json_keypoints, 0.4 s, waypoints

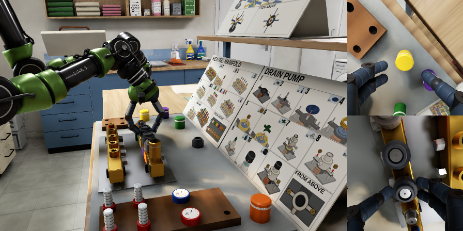R 509 40 91, -1 -1 -100, -99 12 1, 35, tips 0 -27 145, 12 25 146, -12 25 147. L 553 359 108, 0 0 -100, 76 65 0, 54, tips 0 36 145, 12 -35 146, -12 -35 146. Base. Camera 404 -755 377, 23 93 -30, 97 -25 -2
{"right": {"points": [511.0, 40.9, 210.9, 536.7, 36.9, 90.6, 481.9, 43.5, 91.3], "thumb": [0.0, -27.2, 144.7], "index": [11.5, 24.7, 146.4], "middle": [-11.5, 25.4, 146.6]}, "left": {"points": [552.8, 358.5, 227.9, 581.1, 382.3, 108.0, 525.0, 334.7, 107.8], "thumb": [0.0, 35.7, 145.3], "index": [11.5, -35.3, 146.3], "middle": [-11.5, -34.6, 146.4]}, "base": [0.0, 0.0, 0.000]}

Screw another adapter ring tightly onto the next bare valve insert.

{"right": {"points": [510.4, 40.7, 211.5, 536.2, 43.0, 91.6, 485.4, 38.1, 91.5], "thumb": [0.0, -25.8, 145.5], "index": [11.5, 22.2, 146.7], "middle": [-11.5, 22.1, 146.7]}, "left": {"points": [553.1, 358.8, 227.8, 581.5, 382.7, 107.8, 525.3, 335.0, 107.7], "thumb": [0.0, 35.2, 145.0], "index": [11.5, -35.4, 146.2], "middle": [-11.5, -34.6, 146.5]}}
